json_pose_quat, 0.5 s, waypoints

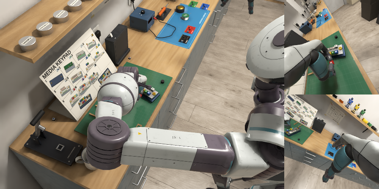R 327 -561 406, 0 0 -100, 100 -9 0, 119, tips 21 -14 152, 30 130 154, 6 130 155. L 635 -66 76, -1 10 -99, -14 99 10, 3, tips 24 -40 133, 27 -72 136, 9 -54 81. Camera 262 696 1097, 27 -58 -77, -90 -43 1
{"right": {"position": [0.327, -0.561, 0.406], "rotation": [0.001, 0.739, 0.674, 0.001], "gripper": 0.119, "thumb": [0.021, -0.014, 0.152], "index": [0.030, 0.130, 0.154], "middle": [0.006, 0.130, 0.155]}, "left": {"position": [0.635, -0.066, 0.076], "rotation": [0.001, 0.069, -0.996, -0.051], "gripper": 0.003, "thumb": [0.024, -0.040, 0.133], "index": [0.027, -0.072, 0.136], "middle": [0.009, -0.054, 0.081]}}

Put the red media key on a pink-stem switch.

{"right": {"position": [0.326, -0.561, 0.405], "rotation": [0.000, 0.739, 0.674, 0.001]}, "left": {"position": [0.620, -0.162, 0.066], "rotation": [-0.007, -0.107, -0.993, -0.046], "gripper": 0.000, "thumb": [0.024, -0.043, 0.131], "index": [0.028, -0.068, 0.134]}}
